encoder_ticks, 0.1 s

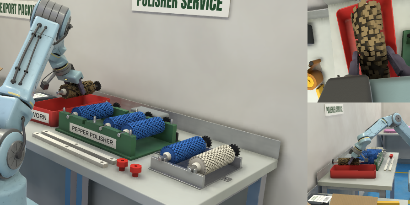R joints -25 39 27 82 -67 52 55, 592 399 95, 54 9 -84, 14 -99 -1, 55. Torso joints 428. Camera -361 -811 404, 75 62 -22, 65 -76 7
1759,2487,2359,2983,1289,2644,2670,55,428

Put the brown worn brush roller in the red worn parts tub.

1755,2493,2352,2991,1282,2632,2686,45,428
